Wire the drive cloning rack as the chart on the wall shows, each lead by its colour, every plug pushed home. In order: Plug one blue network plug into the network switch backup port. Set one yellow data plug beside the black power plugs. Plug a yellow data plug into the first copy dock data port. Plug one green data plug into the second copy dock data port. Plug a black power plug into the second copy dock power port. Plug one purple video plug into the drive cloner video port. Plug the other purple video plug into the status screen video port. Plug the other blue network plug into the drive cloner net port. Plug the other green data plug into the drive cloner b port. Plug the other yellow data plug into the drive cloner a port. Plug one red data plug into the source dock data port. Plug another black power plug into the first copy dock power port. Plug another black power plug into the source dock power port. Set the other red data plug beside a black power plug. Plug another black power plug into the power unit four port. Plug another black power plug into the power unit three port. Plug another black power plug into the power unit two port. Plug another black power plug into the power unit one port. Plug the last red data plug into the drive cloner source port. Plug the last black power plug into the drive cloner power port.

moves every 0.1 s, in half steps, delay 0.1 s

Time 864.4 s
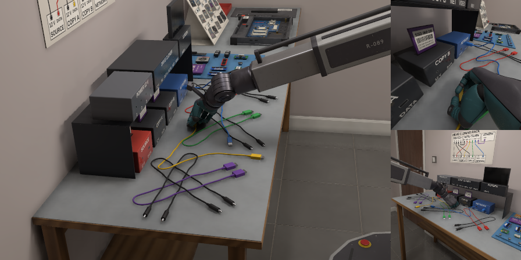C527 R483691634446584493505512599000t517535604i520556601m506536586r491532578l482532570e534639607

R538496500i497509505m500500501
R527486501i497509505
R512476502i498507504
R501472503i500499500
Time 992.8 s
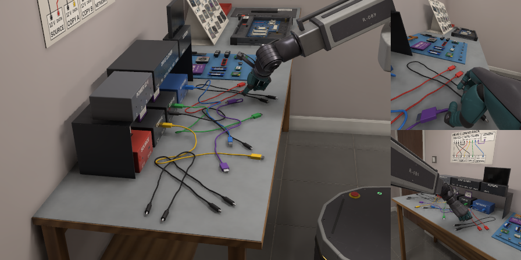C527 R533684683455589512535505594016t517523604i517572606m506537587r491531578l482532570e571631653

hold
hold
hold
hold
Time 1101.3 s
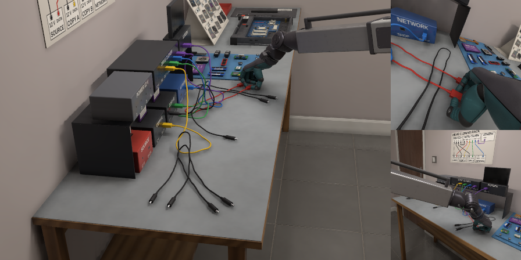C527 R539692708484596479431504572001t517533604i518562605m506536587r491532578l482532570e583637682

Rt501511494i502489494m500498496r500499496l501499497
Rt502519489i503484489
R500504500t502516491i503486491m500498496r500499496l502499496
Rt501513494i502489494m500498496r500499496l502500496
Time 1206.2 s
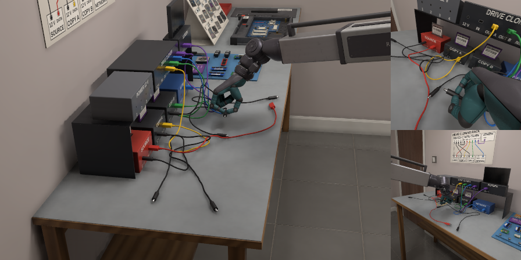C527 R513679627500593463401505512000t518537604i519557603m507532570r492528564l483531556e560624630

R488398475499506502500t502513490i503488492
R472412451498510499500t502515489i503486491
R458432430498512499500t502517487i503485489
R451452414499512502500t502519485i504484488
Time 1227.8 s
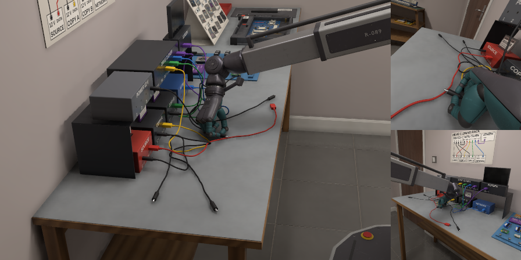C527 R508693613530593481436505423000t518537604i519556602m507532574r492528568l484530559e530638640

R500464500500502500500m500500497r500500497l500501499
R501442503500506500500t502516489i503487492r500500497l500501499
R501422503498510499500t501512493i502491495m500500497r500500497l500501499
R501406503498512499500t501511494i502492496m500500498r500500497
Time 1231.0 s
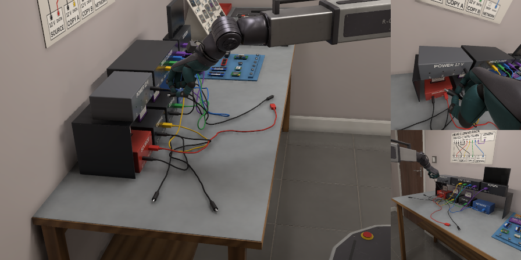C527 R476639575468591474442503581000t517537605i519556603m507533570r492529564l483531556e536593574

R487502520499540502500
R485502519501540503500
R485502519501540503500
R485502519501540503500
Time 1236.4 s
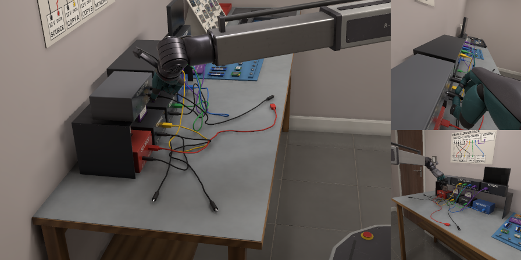C527 R460644588454588513531502595000t514537605i519555603m507532570r492529563l483531556e502600561

R488500505503502511500
R488498505502502508500
R488496505
R490498506t508521484
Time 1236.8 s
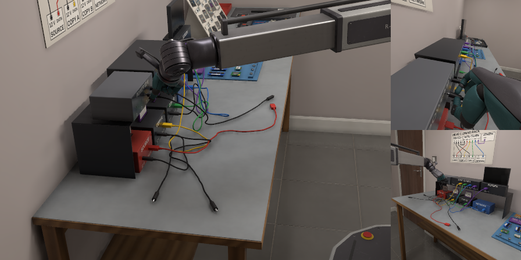C527 R459644588448584516531501595000t512537605i519555603m507532570r492529563l483531556e503602560

R489500508
R489504508
R489508508t509522483i504485489
R494506506t507518489i503488492
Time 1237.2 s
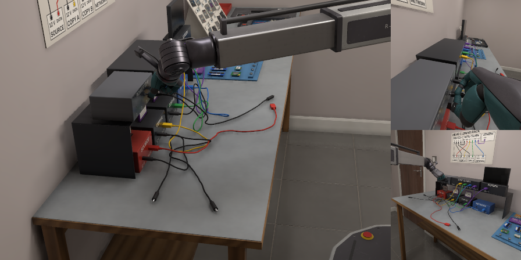C527 R458644589447584516531502595000t514542602i521550599m507532570r492529563l483531556e503601560

R494504506t507516491i503489492
R494502508t506513494i502491494r499501500
R494500508t506511495i502493495m500500502l501500503
R493500510t506508497i501496497m500501503r499501501l501500504
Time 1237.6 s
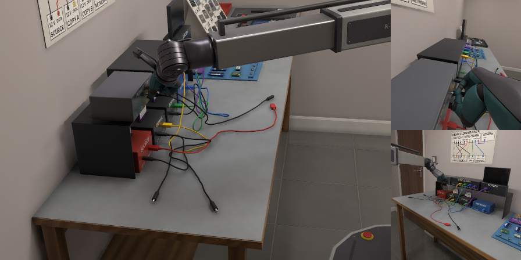C527 R457644588447584516531501595000t513544600i521549600m507532570r492529564l483531556e502602560

R493502510t505505499i500498499m500501505r500500503l501500505
Rt505503501i500501500m500501506r500500504l501500506
R496506507m500501506r500501504l500500506
R503506506i500499500m500501506r500501503l500501505
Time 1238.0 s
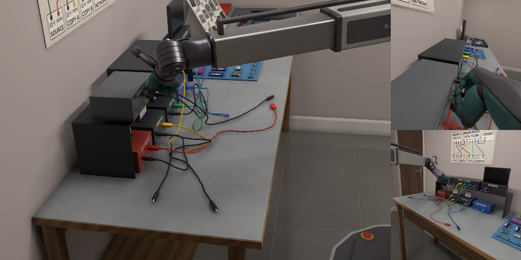C527 R456643589448584516531501595000t513542602i520550601m507533575r492529568l483531560e501601560

R512506504r499501502l500501504
Rm500501503
Rr500500501
Rl501500502
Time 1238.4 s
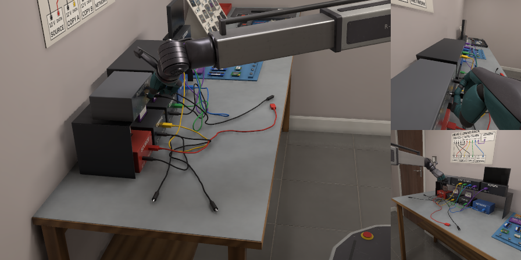C527 R458644589447584516531501595000t515541604i520550601m507534580r491530572l482531565e503601560

hold
Ri500499499
Rt503502499i499503501m500501502r500500501l500501502
Rt502495500i498509503m499501503r499500503
Rt503492501i498514504m499501505r499501503l500501502
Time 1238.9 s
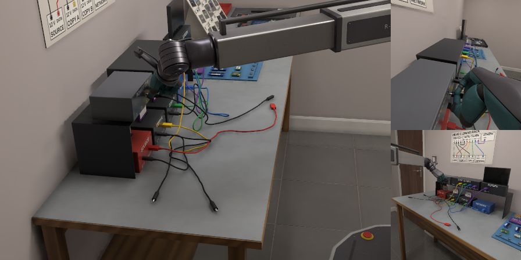C527 R458644589447584516531501595000t515541604i520550601m507535581r492530574l483531566e503601560

Rt502492499i498515504m499501504r499501503l500501504
R500504504t501493501i497515505l500501502
Rt500496500r500500501l500501502
Ri499501500l500500502
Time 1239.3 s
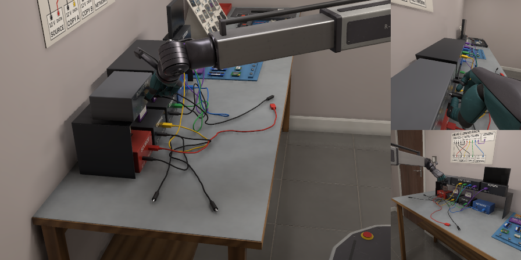C527 R458644589448584516531501595002t517533604i518565605m506536586r491531578l482532569e503602560

R502498501i500498500l500500501
R507490499l500500501
R515482497i500498500
R527474492
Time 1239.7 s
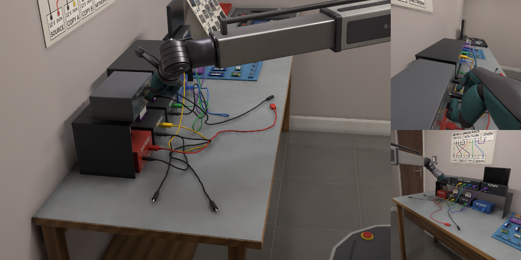C527 R459643589448584516531502595005t517530604i518566605m506536586r491531579l482532570e503601560

R537470490500498500500
R549472490498496499500
R552480492496492495500
R523488499495488493500
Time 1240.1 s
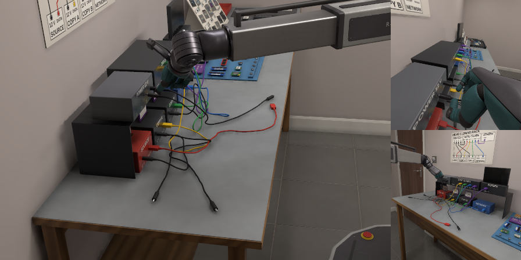C527 R466638586447584515530502595005t517530604i518565605m506536586r491531579l482532570e511596559

R489494508495486493500
R474504511496490495500
R477514508497496496500
R487512507
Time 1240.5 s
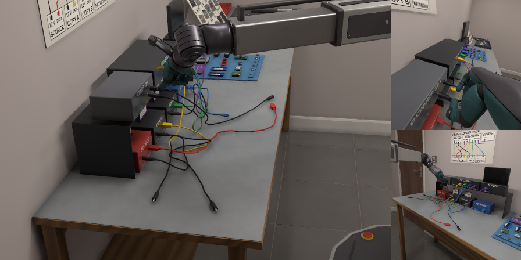C527 R467637586450586508522504598005t517530604i518565605m506536586r491531579l482532570e513593562

hold
hold
hold
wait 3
R491506504t500497500i499503500
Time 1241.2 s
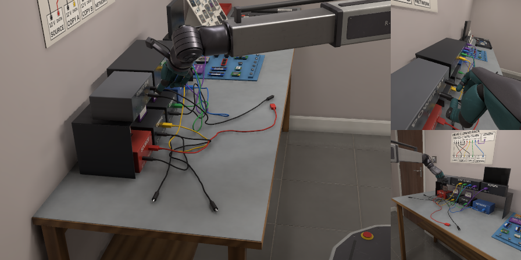C527 R466638587451587507522504598005t517530604i518565605m506536586r491531579l482532570e512594562

R482514508
R476522510t500497500i500503500
R479526509498498499500
R487528507
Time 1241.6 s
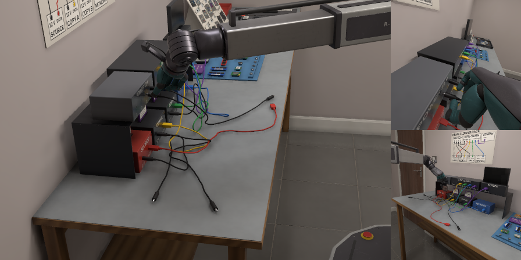C527 R462642588451587507522504598009t517528604i518568605m506536586r491531579l482532570e508597563

R495522504
R498512504
hold
hold
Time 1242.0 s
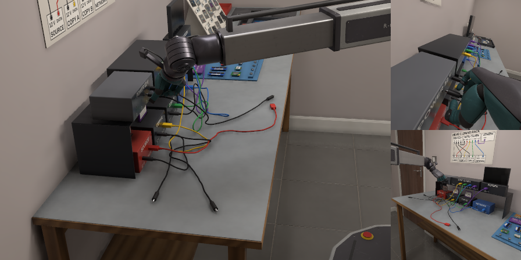C527 R461645588451587507521504598010t517527604i518568605m506536586r491531579l482532570e507600564

hold
Rt500502500i500498500
Rt500505500i500495500
hold
Ri500495499
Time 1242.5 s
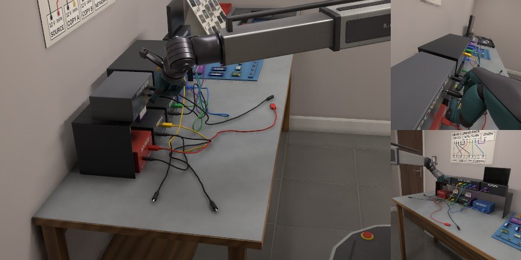C527 R461646589451587507521504598007t517529604i518566605m506536586r491531579l482532570e507601564

Rt500502500i501495499
Ri501495499
Rt500502500i501495499
Rt500503500i500500499
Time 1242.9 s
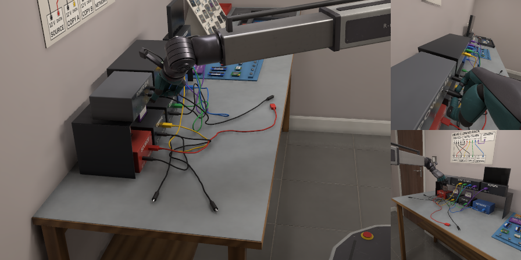C527 R461646589451587506521505598000t517533604i519560605m506536586r491531579l482532570e507601564

Rt500504500i500501500
Rt500504500
Rt501502498i501496498r500500499
Rt501509494i502488493m501499497r500499496l501500498
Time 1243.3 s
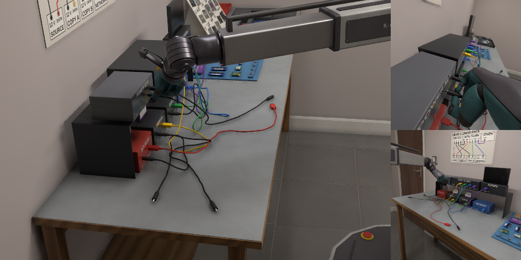C527 R461646589451587506521505598000t517536605i519561604m506536586r491531579l482532570e507601564

Rt502515490i503482488m501498496l502499496
Rt502517489i503483488m501498496r500499496
Rt503519488i504483488m500498496r500499496l502499496
Rm500498496r500499496l501499496
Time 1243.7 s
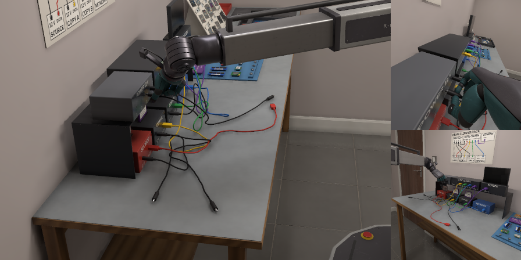C527 R461646589451587506521505598000t517537604i520557603m507534583r491531575l483531566e507601564

Rm500499496r500499496
Rt503519486m500499496r500499496l501500496
Rm500499496r500499496l501500496
Rm500499496r500499496
Rm500499496r500499496l500500497
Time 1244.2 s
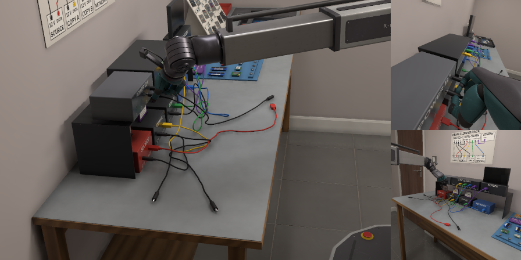C527 R461646589451587506521505598000t517537604i519556603m507532577r491529570l484531561e507601564

Rm500499496r500500496
Rm500500497r500500496
hold
Ri504484489m500501498r500500497
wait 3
R500500504
hold
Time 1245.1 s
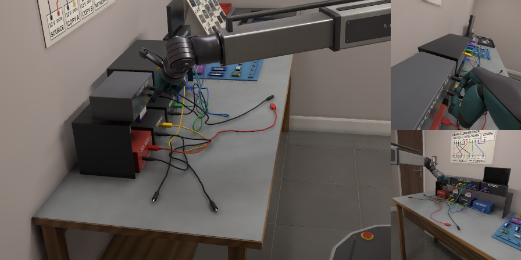C527 R461646589451587506521505598000t517537604i519556603m507532571r492528565l483531557e507601564

hold
hold
R499498502
Rt503520485m500500499r500501497l501500500
R498496499
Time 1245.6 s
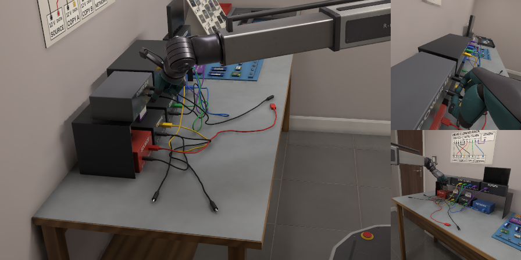C527 R461646589451587506521504598000t517537604i519556603m507532571r492528565l483531557e507600564

R498494499
hold
R497498501
R495500502
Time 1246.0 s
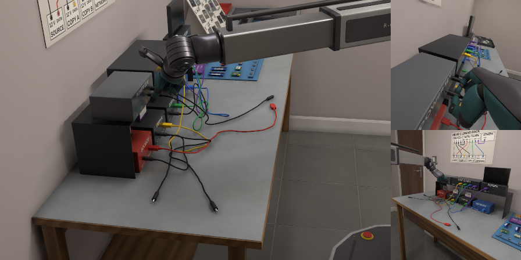C527 R461645588451587506521505598000t517537604i519556603m507532570r492529564l483531556e507600563

R489500503
R486500504
R486500506
R484500505
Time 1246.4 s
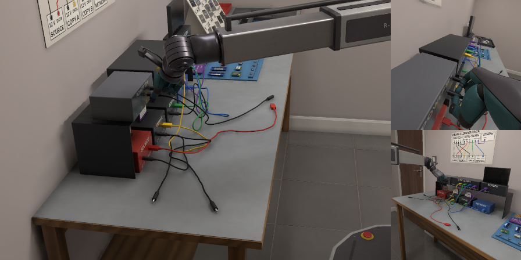C527 R460645588451587507521505598000t516538604i519557603m507532570r492529564l483531556e506600563

R481500506
R482500504t505519485i503485490
R484502505
R484502505
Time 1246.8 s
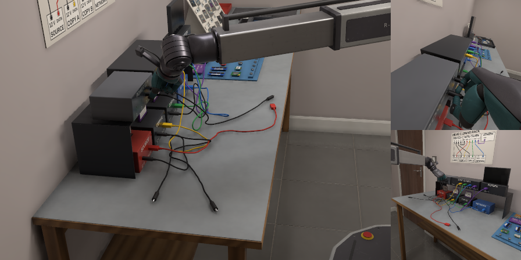C527 R458644589451587507521505598000t515538604i519556603m507532570r492529564l483531556e504600564

R486504506t505518487i504483488
R494504503
R501504503
R502504501
